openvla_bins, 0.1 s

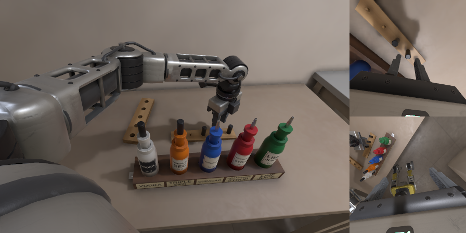R 323 -63 68, 0 71 71, 81 42 -42, 110. L 160 20 612, 0 71 71, 77 -45 45, 36. Base. Head 36 45. Camera 1306, 0 -71 -71

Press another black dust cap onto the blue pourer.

128 128 128 128 128 128 255 128 137 137 128 128 128 83 128 128 128 128 128
